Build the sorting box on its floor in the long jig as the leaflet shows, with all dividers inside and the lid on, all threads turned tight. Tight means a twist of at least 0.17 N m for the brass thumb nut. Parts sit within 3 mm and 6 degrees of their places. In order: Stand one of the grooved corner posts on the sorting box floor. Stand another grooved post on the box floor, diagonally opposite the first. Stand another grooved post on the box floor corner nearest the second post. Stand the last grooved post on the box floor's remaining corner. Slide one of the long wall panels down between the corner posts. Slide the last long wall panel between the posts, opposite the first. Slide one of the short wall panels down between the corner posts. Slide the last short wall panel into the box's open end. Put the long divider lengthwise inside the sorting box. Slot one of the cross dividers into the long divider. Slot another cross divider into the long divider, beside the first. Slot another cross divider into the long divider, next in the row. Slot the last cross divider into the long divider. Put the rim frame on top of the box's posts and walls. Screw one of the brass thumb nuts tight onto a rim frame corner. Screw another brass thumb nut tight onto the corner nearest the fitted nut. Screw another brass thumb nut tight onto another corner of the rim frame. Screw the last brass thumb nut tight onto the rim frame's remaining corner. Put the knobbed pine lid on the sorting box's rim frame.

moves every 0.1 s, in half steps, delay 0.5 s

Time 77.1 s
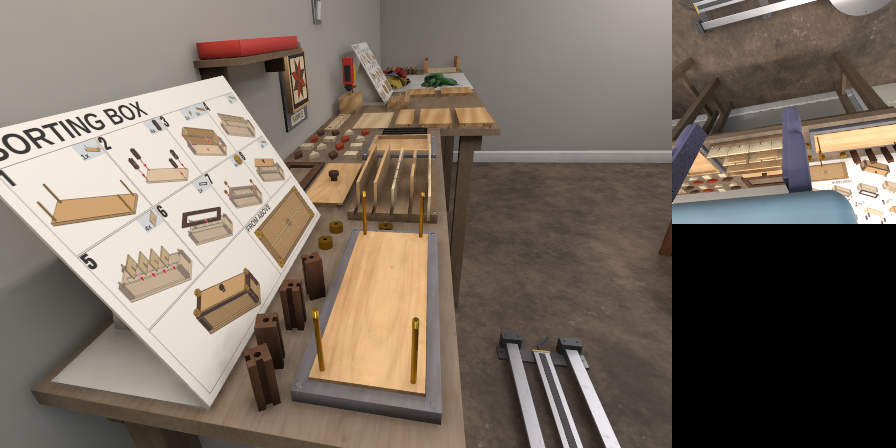C527 R617509369500600500478500402072e604421297

hold
B500497500
B500491500
B500482500
B500472500
B500463500
B500456500
B499449499
B499444499
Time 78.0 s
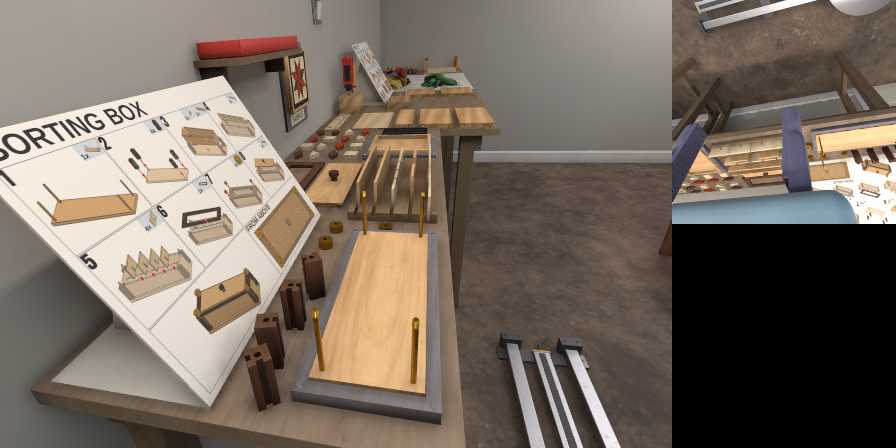C527 R618509372500600500478500402072e605421301

B500440500
B500436500
B500435500
B500434499
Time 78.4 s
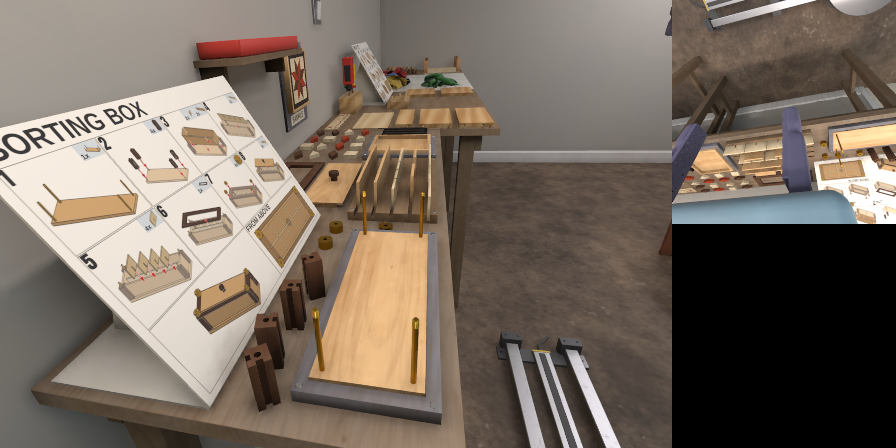C527 R622509391500600500478500402072e610421319

B500436499
B500437500
B500440500
B500444500
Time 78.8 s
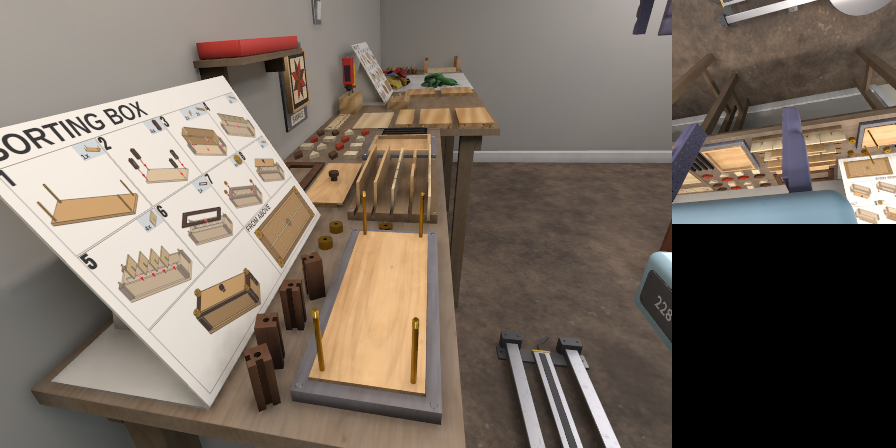C527 R629509418500600500478500402072e616421346

B500450499
B500457499
B500465500
B500473500
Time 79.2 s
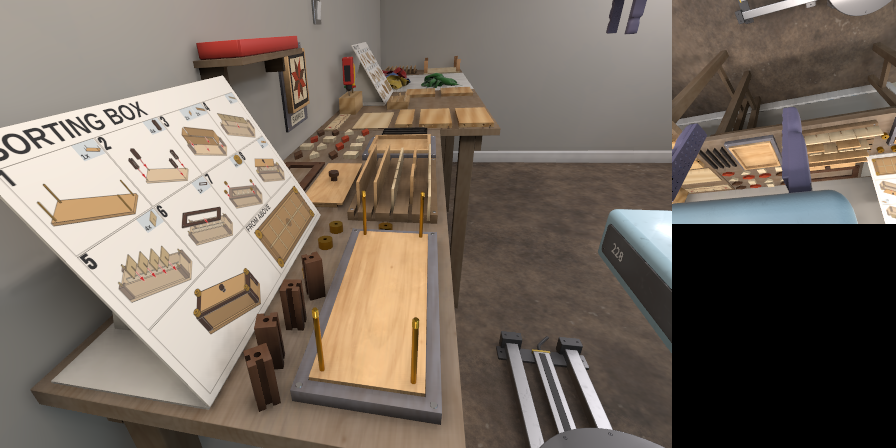C527 R635509445500600500478500402072e622421373

B500482500
B500491500
hold
hold
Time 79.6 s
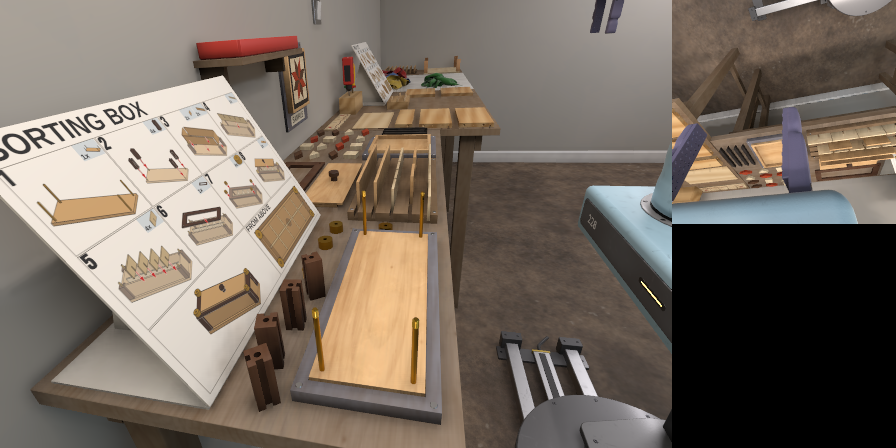C527 R639509465500600500478500403072e627421393

hold
hold
hold
E510502
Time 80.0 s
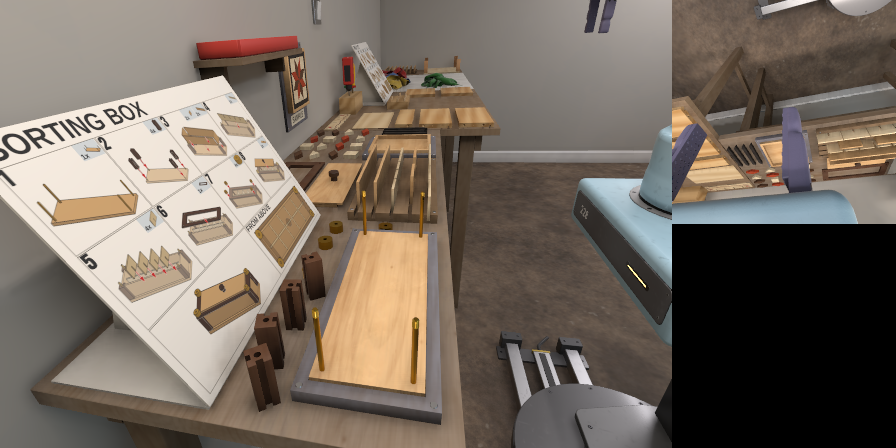C527 R641509469500600500478500403072e628421398

E535507
E569514
E599520
E615523
E612523
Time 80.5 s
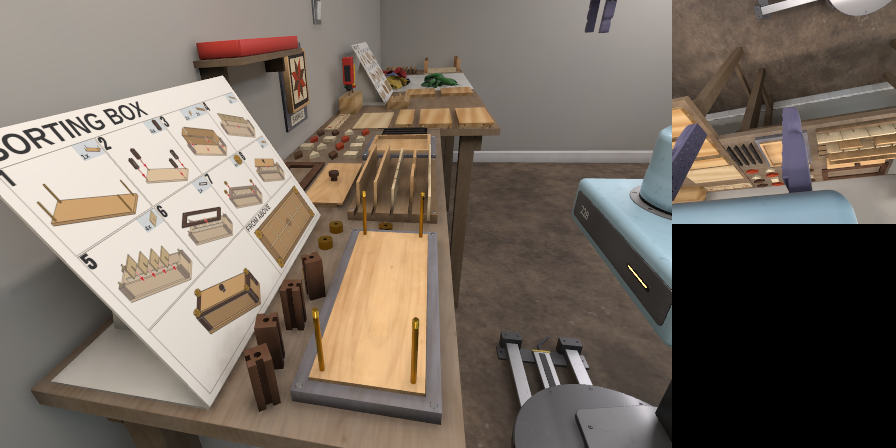C527 R640509469500600500478500403072e628421397

E591518
E557511
hold
hold
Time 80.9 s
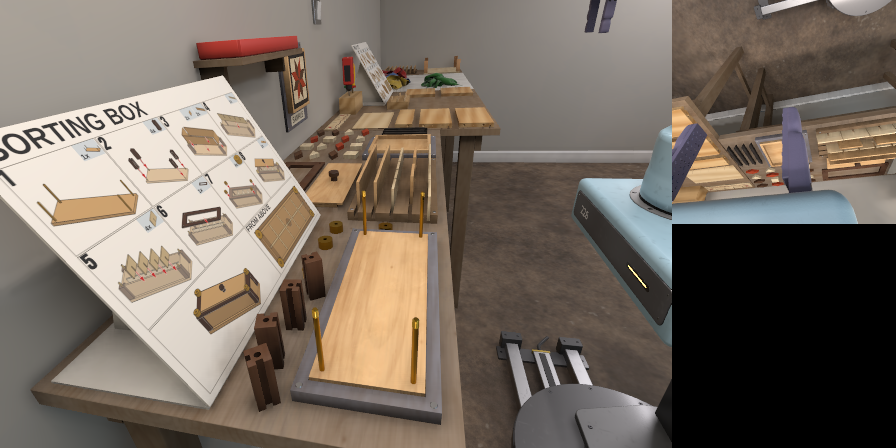C527 R640509469500600500478500403072e628421398

hold
hold
hold
hold
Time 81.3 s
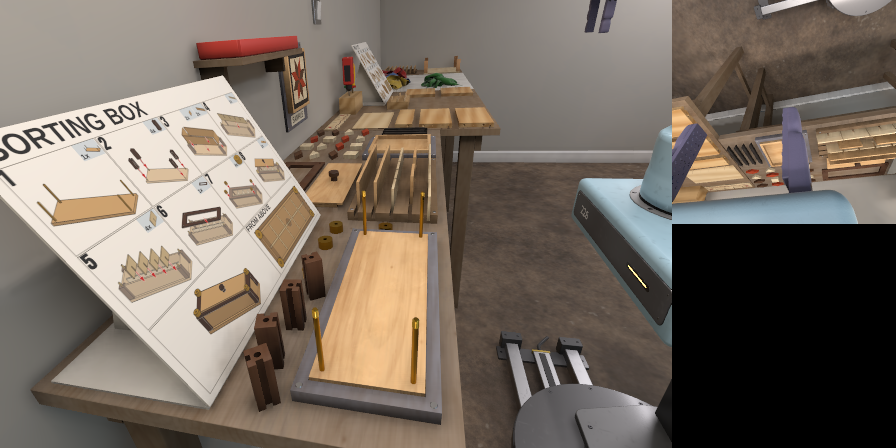C527 R640509469500600500478500403072e628421398

R474504495500494500460
R442508487500486500460
R409510480500476500460
R388512477500470500468
R377514474500468500500
R376516472500468500500
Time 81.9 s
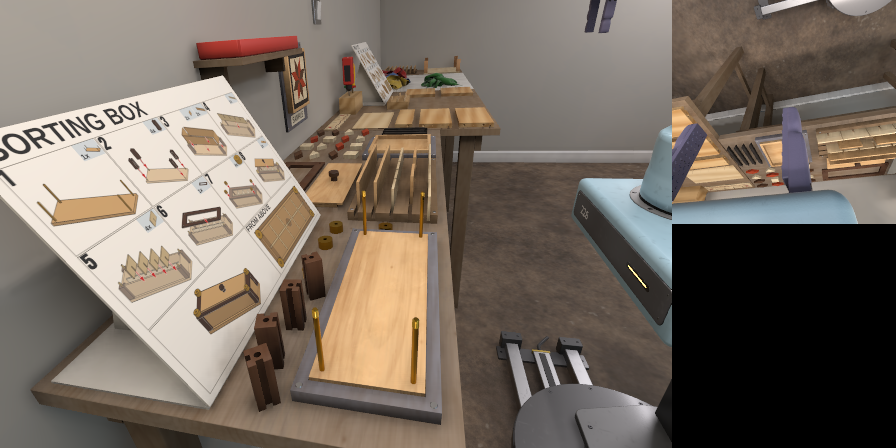C527 R640509469500600500478500402072e627421397

R377516468500468500500
R374518465501468502500
R376518458501468502500
R381520452500468500500
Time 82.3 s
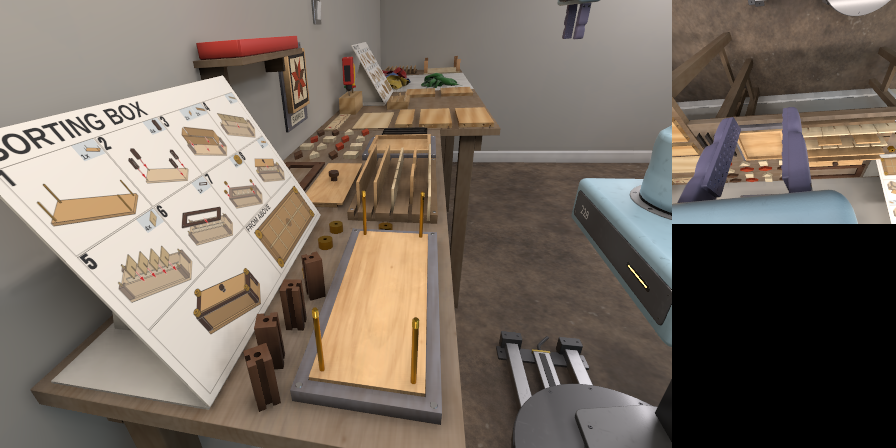C527 R619512465500600500497500400027e622420394

R384522447500468500500
R387522444499470502500
R391522437499470502500
R392524433500470500500
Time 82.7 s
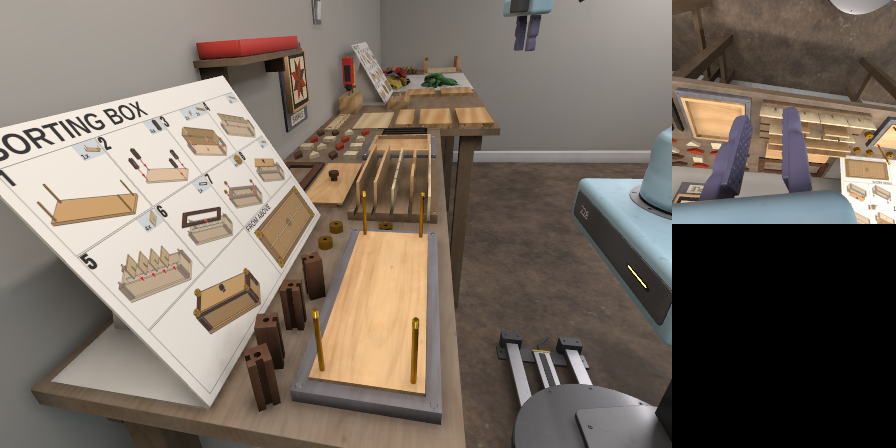C527 R591516458500600500522500402028e616420394

R397524427500470500500
R400526424501470502500
R407526420501472502500
R410526417500472500500
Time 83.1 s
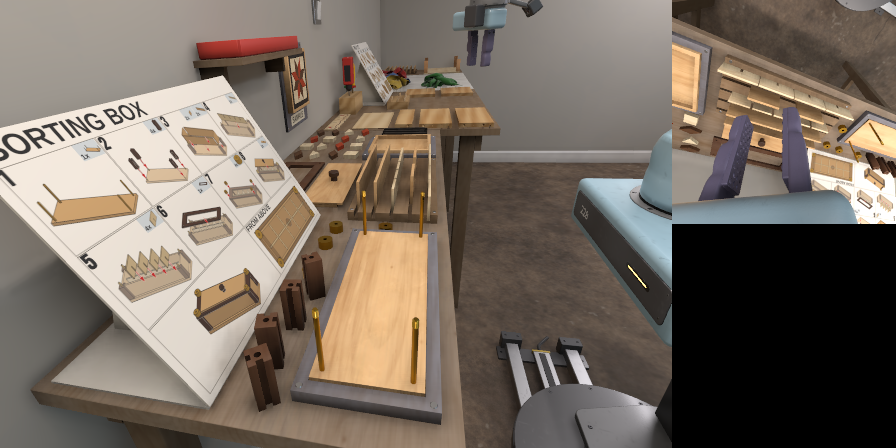C527 R565521445500600500544500410028e608422396

R414526414500472500500e448520506
R421524412500474500500
R427524410501476502500
R431524407499476502500
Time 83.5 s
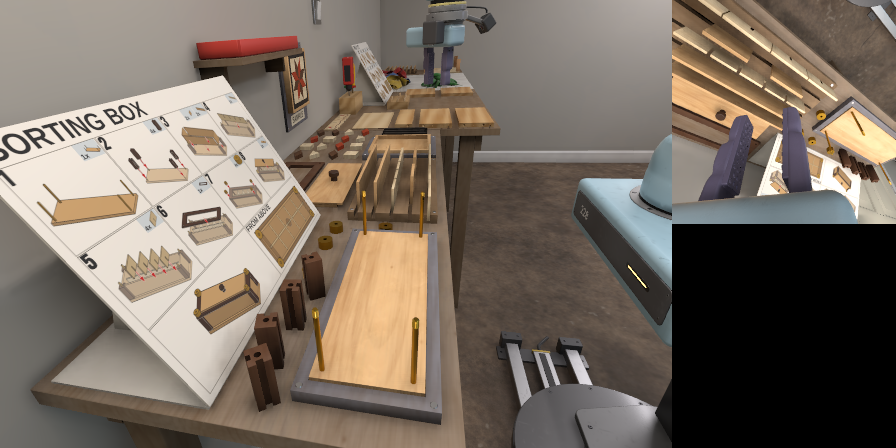C527 R543526429500600500564500423028e597425397

R436524406498476501500
R443524406500478500500
R447524405500480500500
R451522406500480500500
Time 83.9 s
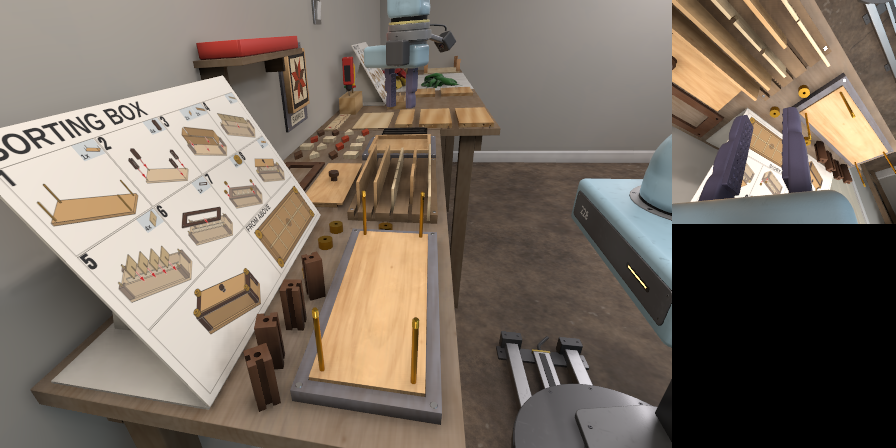C527 R524532410500600500579500438028e585429397

R453522405500480500500
R453522405501480502500
R453522405499480502500
R454522403498480501500
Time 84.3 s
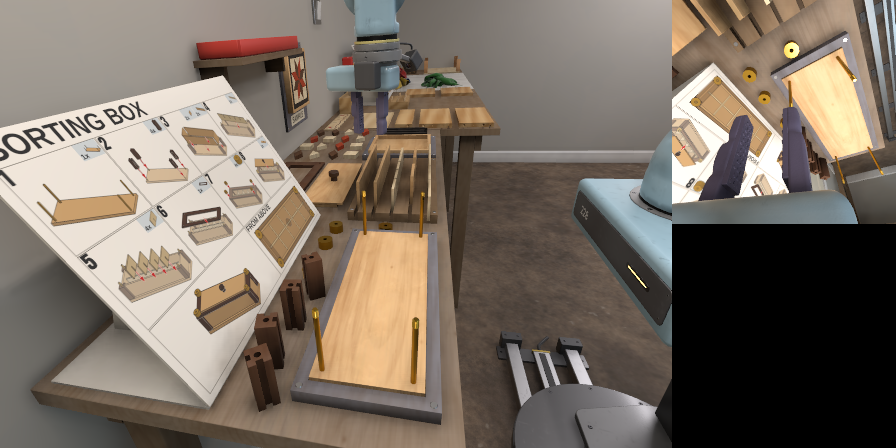C527 R511537389500600500588500453028e572434392

R454522403500480500500
R452522403500480500500
R455526405500482500500
R457532414501484502500
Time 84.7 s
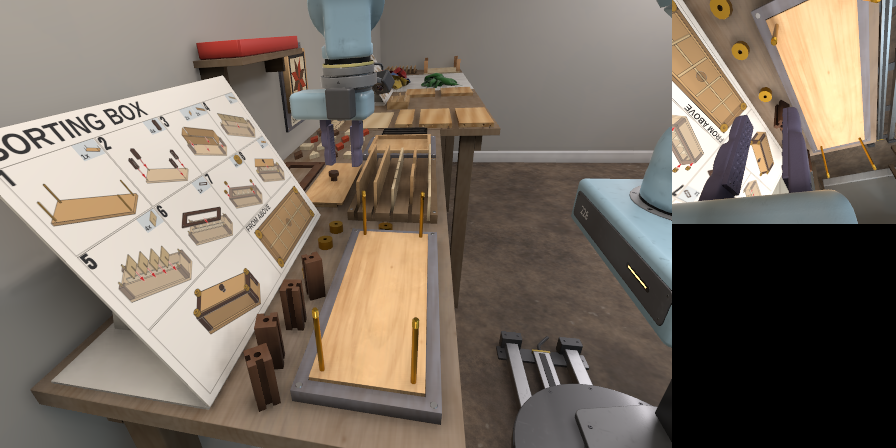C527 R500542368500600500595500467028e560441384

R472540443501488502500
R486544473498494501500
R496530493498498501500
R500510500
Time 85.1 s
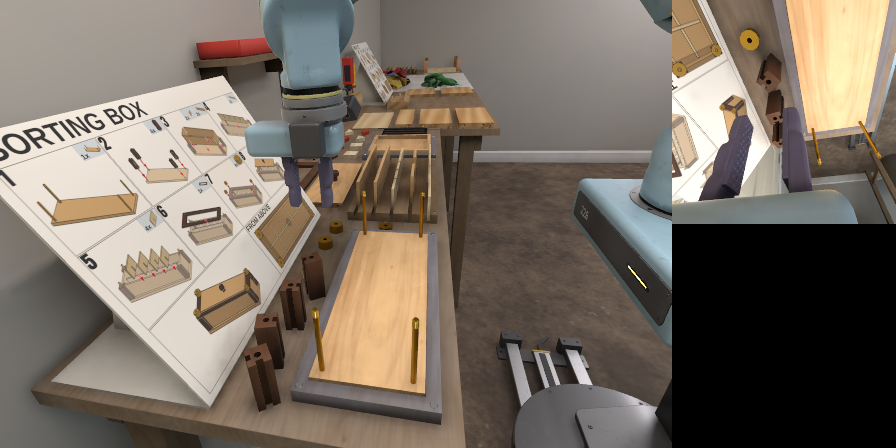C527 R489547346500600500598500482028e548451374

hold
hold
R502516506
R505532509502500499500
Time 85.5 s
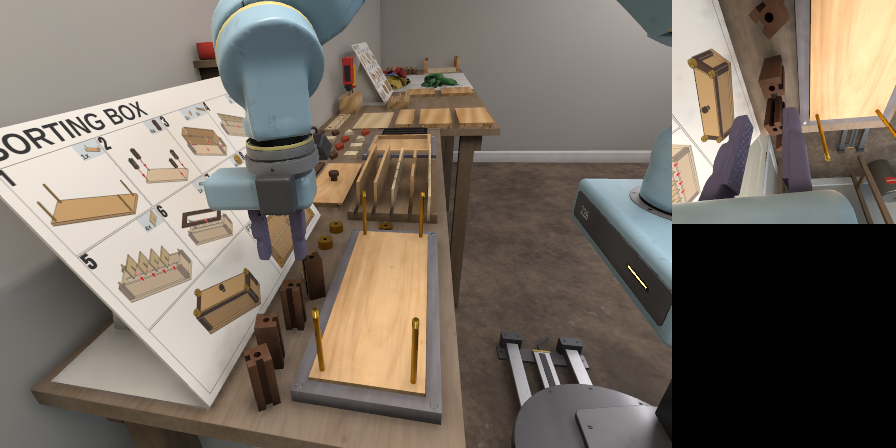C527 R484556336500600500599500490028e542458369

R504536507
R502530501
R500526500
R498524501
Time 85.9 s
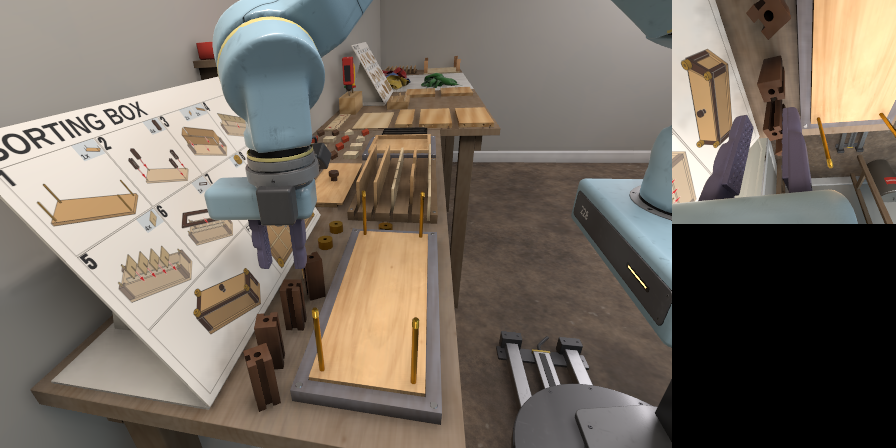C527 R484557336500600500599500490028e542458369

R498520501
R498516501
R498510501
hold
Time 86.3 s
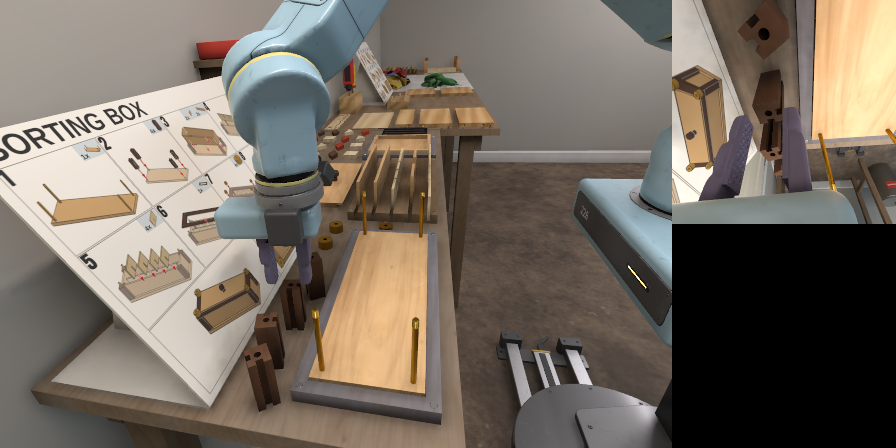C527 R485564337500600501599500490028e540462368

hold
hold
R500500500500500500472
hold
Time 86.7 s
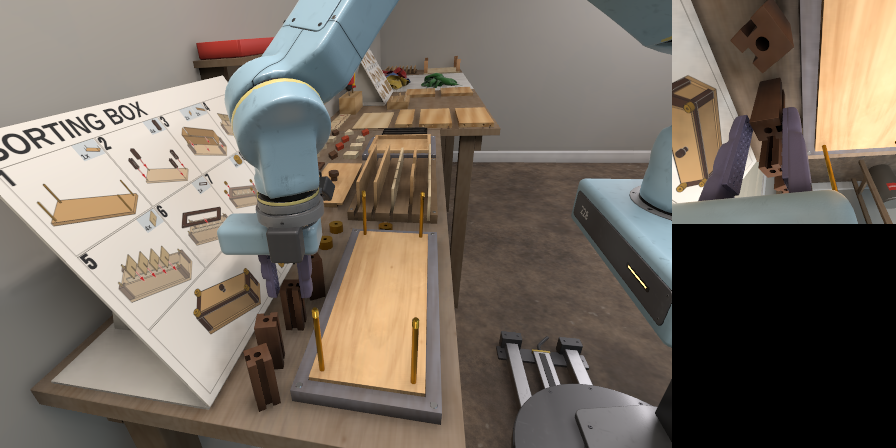C527 R485568337500600501599500490028e538464368

hold
hold
hold
hold
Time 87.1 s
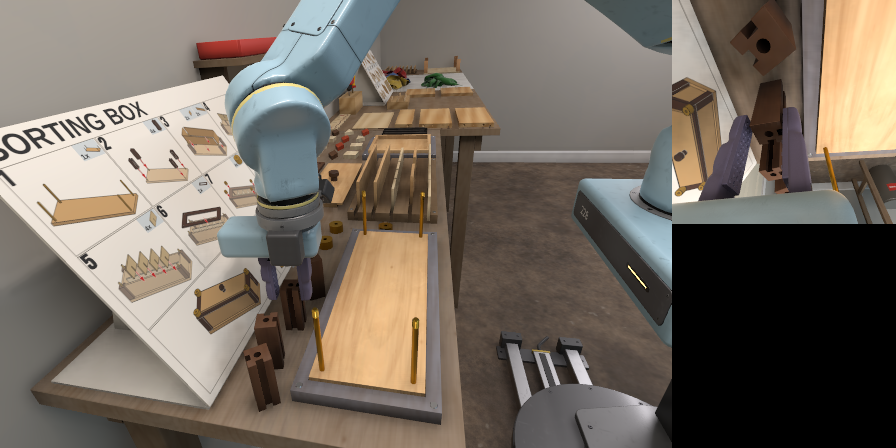C527 R485568337500600501599500490024e538464368

R500488500
R500466500
R502438499
R500418500
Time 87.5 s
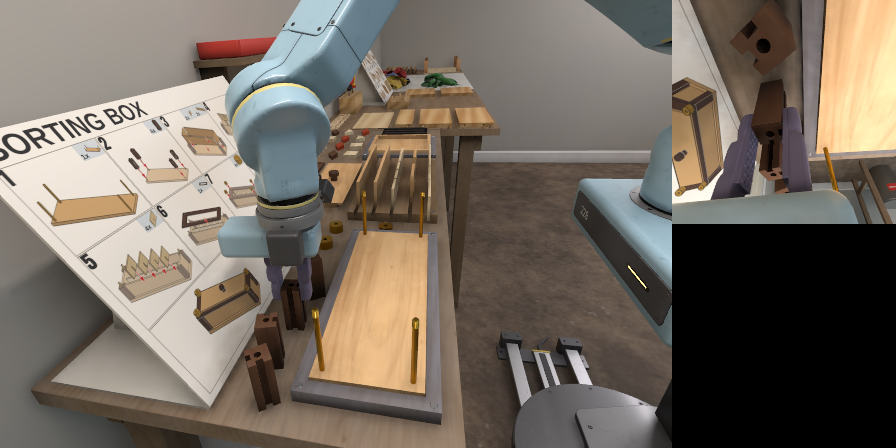C527 R485569337500600501599500490021e538464368

R505410509
R513414525500502500500
R525436545499504498500
R535468567499506498500
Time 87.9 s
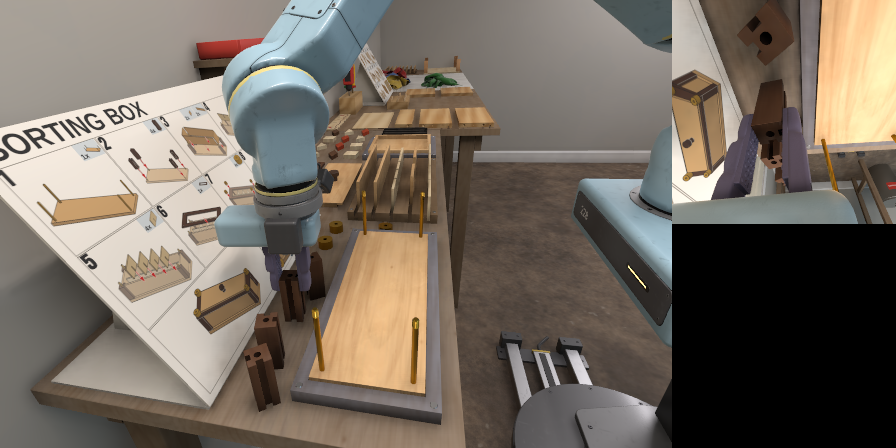C527 R485561337500600501599500490021e541460369

R543490581500506500500
R545498587500506500500
R544500585500506500500
R544500585500506500500
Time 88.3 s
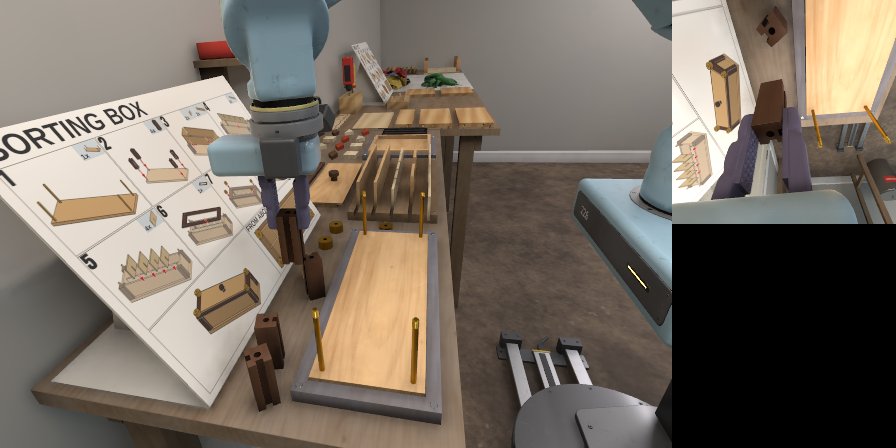C527 R488543342500600501599500488021e550449373

R544500585502506499500e538478546
R544500585502506499500
R537502573499506498500
R527504551
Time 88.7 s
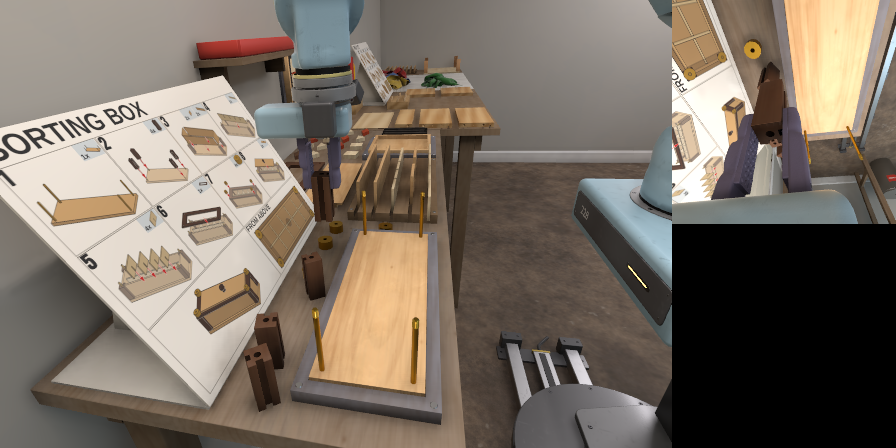C527 R497542361500600500599500484021e559441382

R514506527500502500500
R507502510
hold
hold
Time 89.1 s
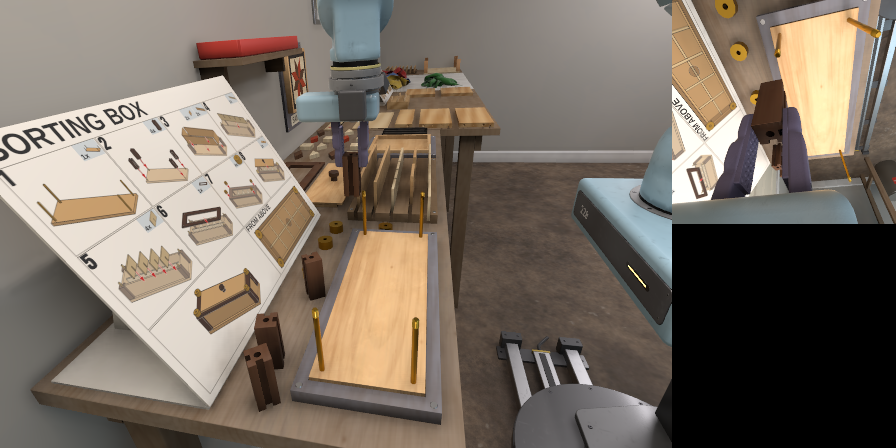C527 R507542379500600500598500479021e567437392

hold
hold
hold
R498500499
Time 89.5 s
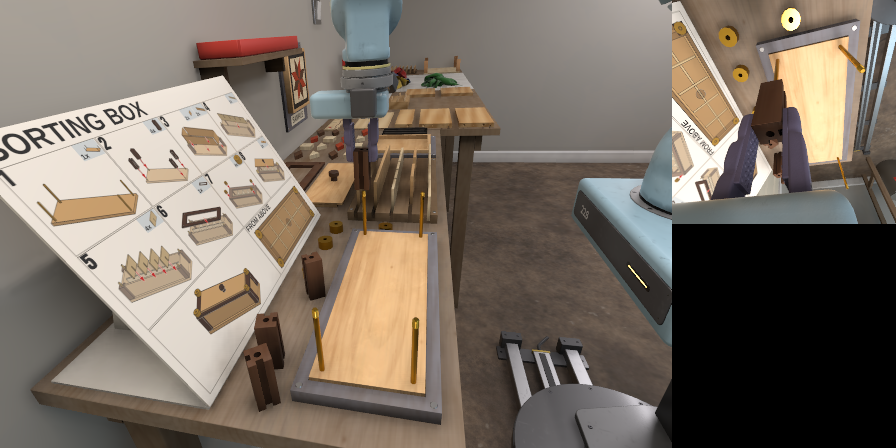C527 R509543383500600500598500478021e569437393

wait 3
R502506499
R504512499
R502512499
R500510500
R500506500
